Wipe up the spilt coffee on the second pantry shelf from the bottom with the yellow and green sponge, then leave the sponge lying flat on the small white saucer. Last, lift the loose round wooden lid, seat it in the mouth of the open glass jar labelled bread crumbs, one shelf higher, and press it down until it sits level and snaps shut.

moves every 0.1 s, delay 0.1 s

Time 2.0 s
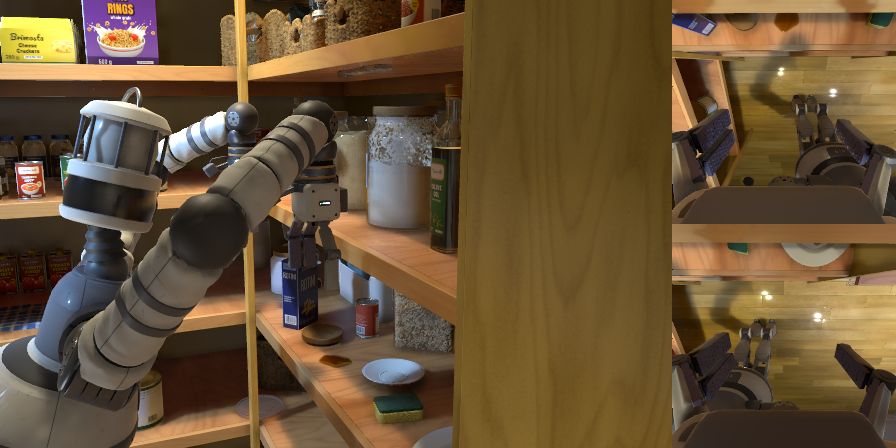C512 R493568478500600500536500407120e464539424 L452568581500600500536500407120e395540602

hold
R500507503500500499500
R501518509501500498500
R502531515501500497500e510511497
R503541520502500496500e516516498
R503547524502500495500e520520500
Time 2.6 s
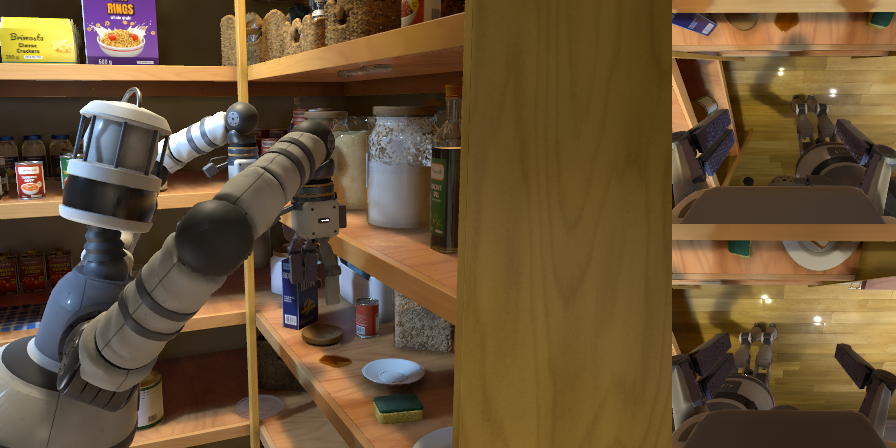C512 R494580484504600501536499407120e467543424 L452568581500600500536500407120e395540602

R503550526503499494500e519519502
R505550527504499493500e516516505
R508549528505500492500e513511508
R512546531505501489500e512508513
R515544533506501486500e512507517
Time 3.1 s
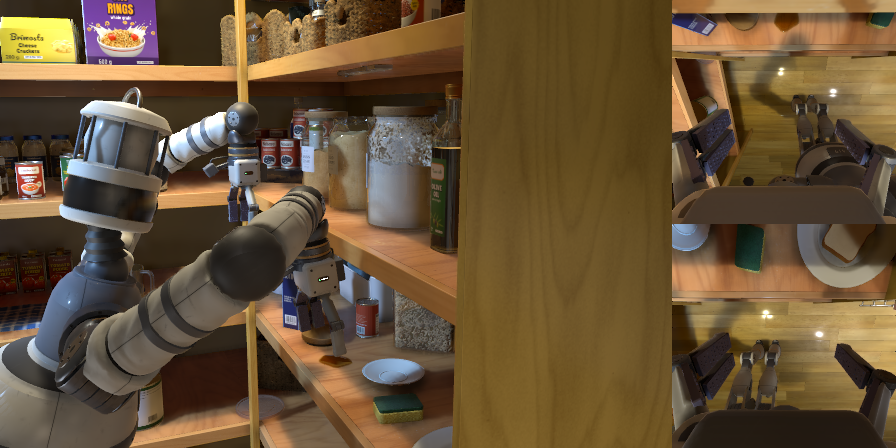C512 R497605498518598506535499406120e476550428 L452568581500600500536500407120e395540602

R519540534507500484500
R522533534508500482500
R524529534508501481500
R524527533508501480491e510507529
R524526533508503481500
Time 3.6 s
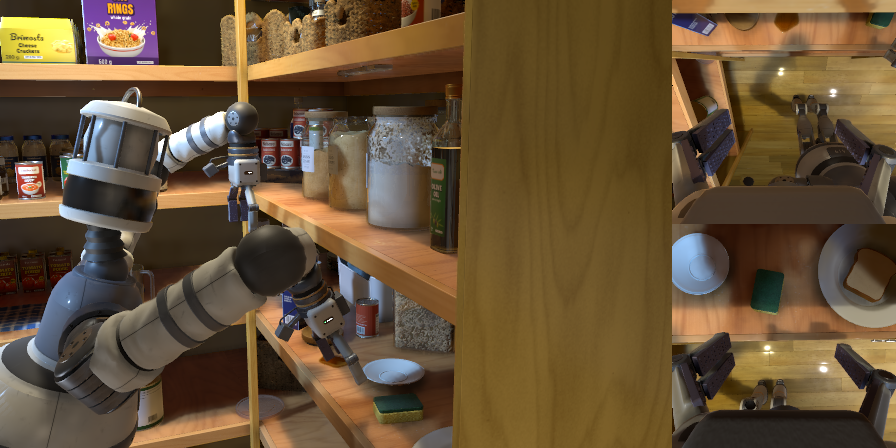C512 R508623515546587515533498406120e481552442 L452568581500600500536500407120e395540602

R524526532507506483477
R521523528505509486500
R516517521503510490475
R511510512502508494500
R506505506502505497500
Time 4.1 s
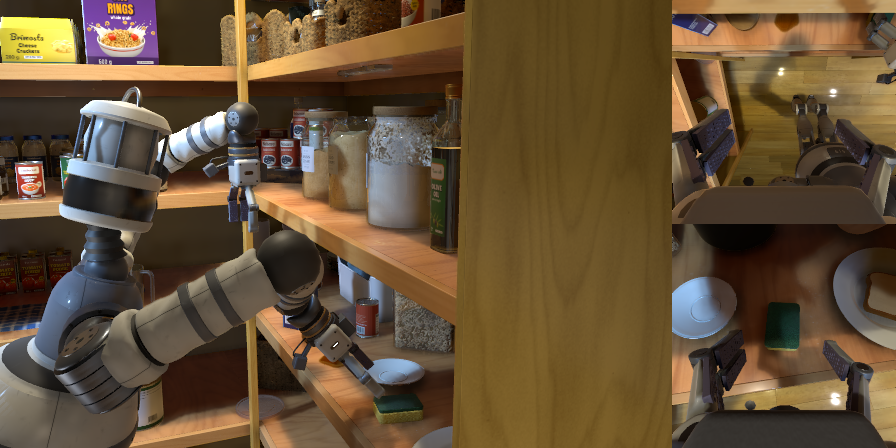C512 R518633527565575512519499402095e484558460 L452568581500600500536500407120e395540602

R503501502
hold
R501500500
hold
hold
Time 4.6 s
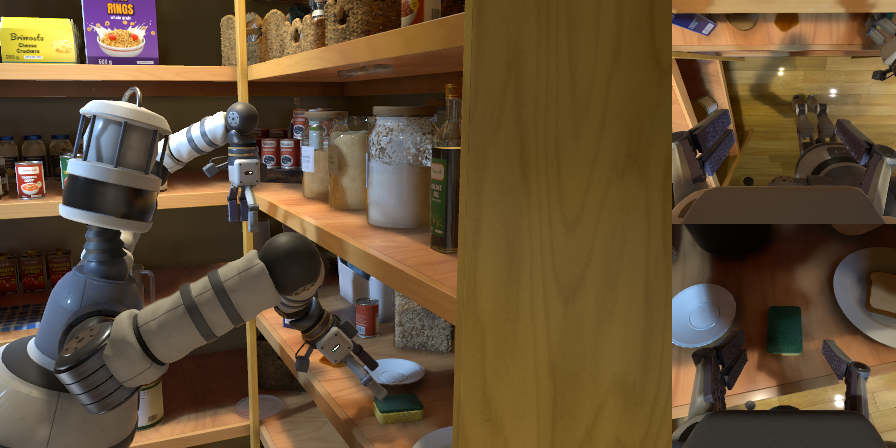C512 R518634527566574512517500402095e484559461 L452568581500600500536500407120e395540602

R501501500500500500495
R506507501
R511514502499500500487
R516519503
R518521503500500500484e507519506
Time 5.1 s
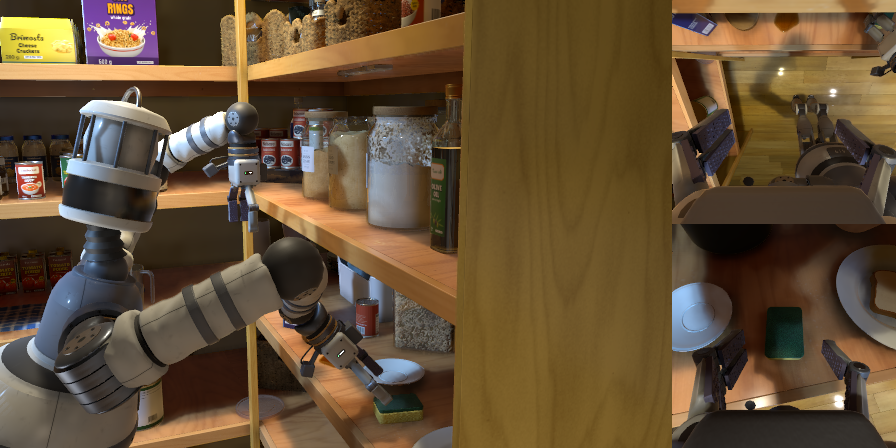C512 R522639528566574511517499402082e485562463 L452568581500600500536500407120e395540602

R516518502
R511513501
R506507501
hold
hold
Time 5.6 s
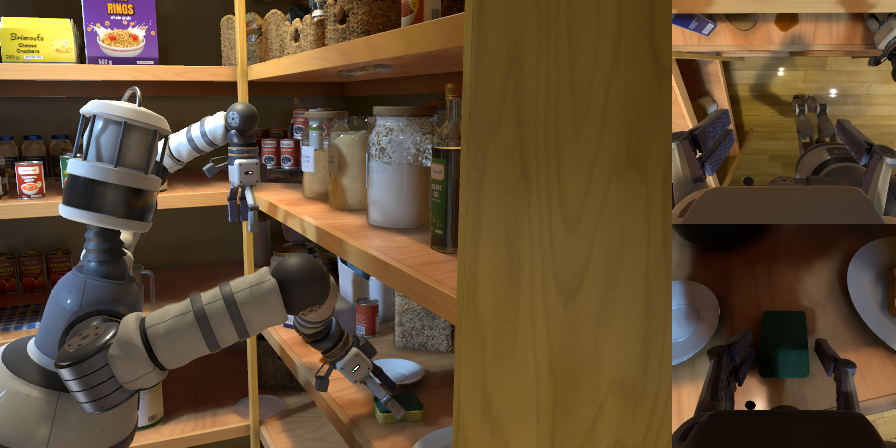C512 R527645529566574511517500401078e487567464 L452568581500600500536500407120e395540602

R500499500500500500464
hold
hold
hold
hold
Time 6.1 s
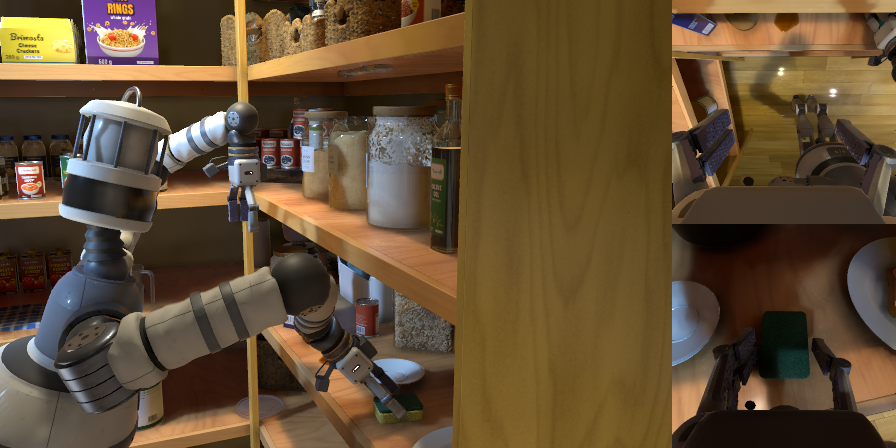C512 R527644529566574511517500401050e487567464 L452568581500600500536500407120e395540602

hold
hold
hold
R499489501
R498479504
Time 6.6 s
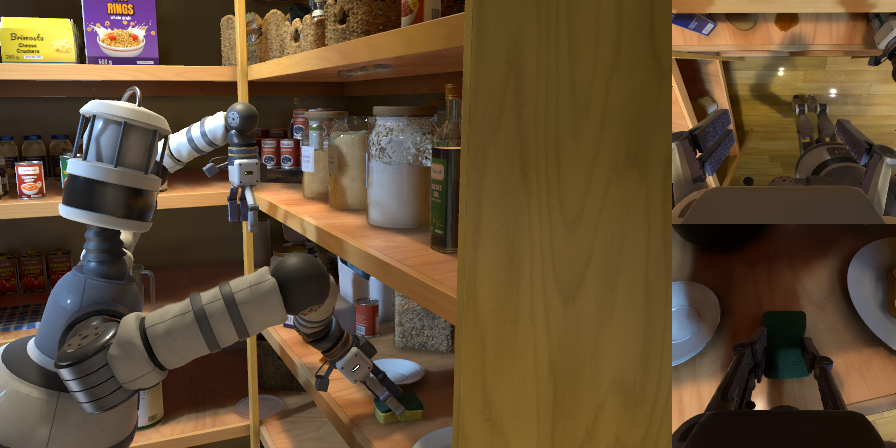C512 R527643529566574511517500401043e487566464 L452568581500600500536500407120e395540602

R495478512500497500500
R492485521500493500500
R487492534500489500500e497501514
R483498544500486500500
R480502550500484500500
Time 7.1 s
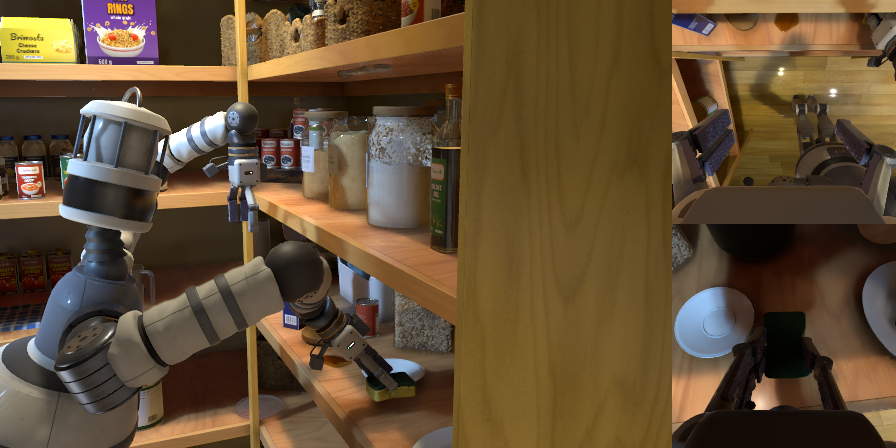C512 R522636542563575520531499405043e485564470 L452568581500600500536500407120e396540602

R479500553501482499500
R478501554501481500500
R478502553500482500500e492513528
R478502553500482500500e492515525
R479502551501482500500e491515525
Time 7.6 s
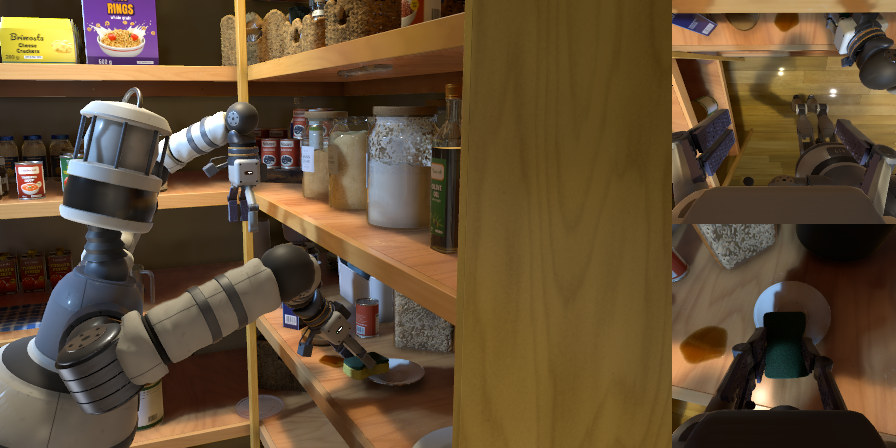C512 R511637569554575538558499419043e480569485 L452568581500600500536500407120e395540602

R482503543501485500500e491514522
R486505534501488500500e492513518
R491513522501493500500e494513513
R493522513501496500500e497516510
R494520510e497515509
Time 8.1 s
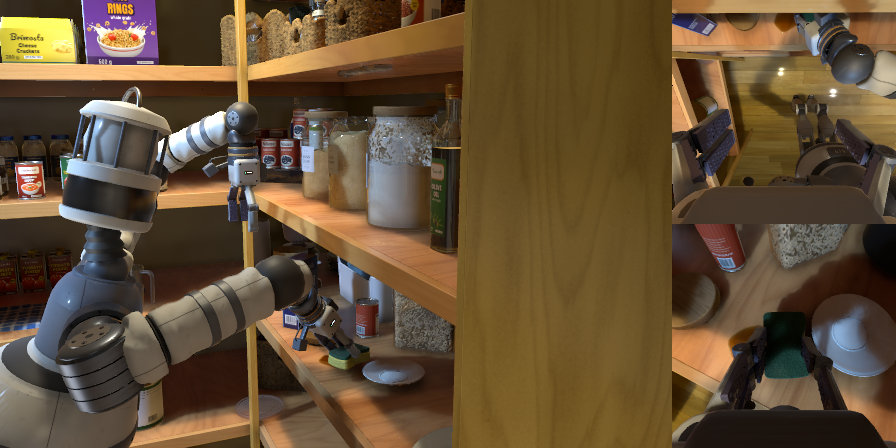C512 R505642585546575547571500430043e477577494 L452568581500600500536500407120e395540602

R492512512
R488506516
R485504520
R483503522
R483502522
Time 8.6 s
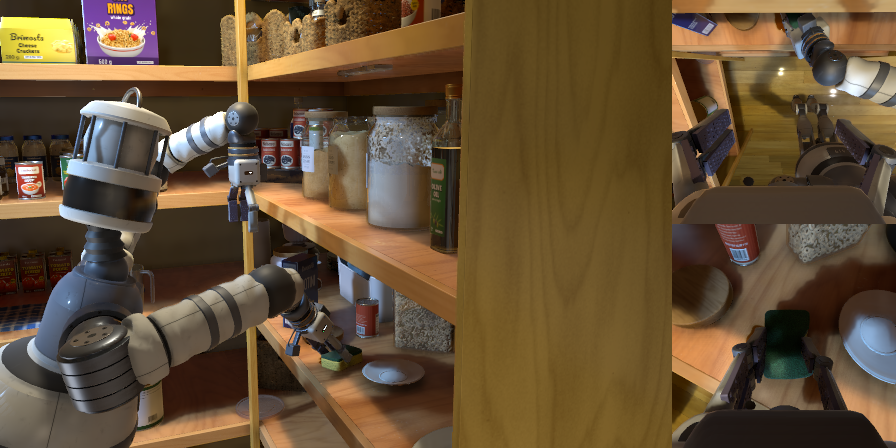C512 R499645593547575547571499430043e471581502 L452568581500600500536500407120e395540602

R486501521e487518514
R492502516e493522508
R502503503e503514499
R510502492e511503491
R515501484e517497484
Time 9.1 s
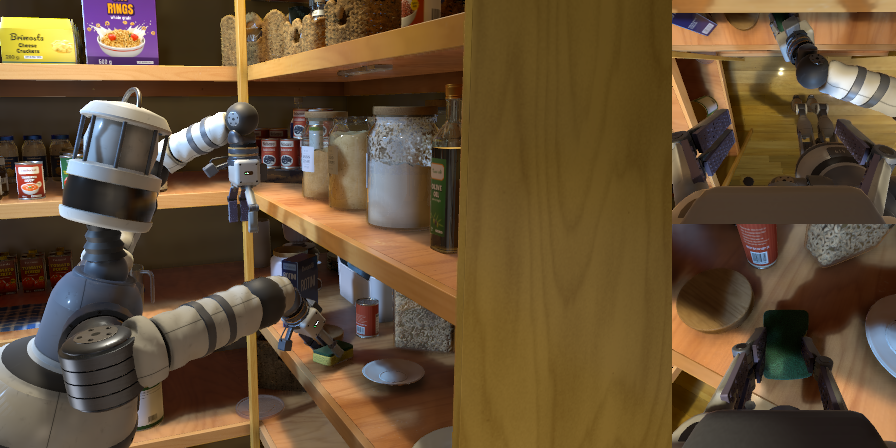C512 R497645597546575548572500430044e469587504 L452568581500600500536500407120e395540602

R518502479
R518502477
R517501478
R515495482
R513488485
